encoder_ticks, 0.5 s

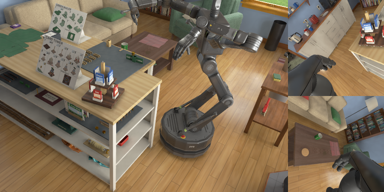R joints 103 30 -110 58 71 -110 91, 548 -384 285, -35 -10 -93, 20 -98 3, 47, tips 15 16 125, 24 78 126, 7 78 126, -10 41 66, -21 39 60. L joints 49 120 -21 133 94 -78 59, 277 428 415, 0 0 -100, -86 -51 0, 96, tips 15 12 123, 21 -106 124, 4 -106 125, -13 -107 122, -28 -104 102. Torso joints 355. Base. Camera 605 1870 1183, -7 -79 -60, -100 3 7
3218,2394,796,2704,2857,793,3084,47,15,16,125,24,78,126,7,78,126,-10,41,66,-21,39,60,2605,3417,1807,3556,3123,1165,2716,96,15,12,123,21,-106,124,4,-106,125,-13,-107,122,-28,-104,102,355,0,0,2048

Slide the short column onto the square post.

3219,2395,796,2707,2857,791,3086,47,15,16,125,24,78,126,7,78,126,-10,41,66,-21,39,60,2608,3418,1803,3555,3124,1167,2713,96,15,12,123,21,-106,124,4,-106,125,-13,-107,122,-28,-104,102,355,24,-111,2112
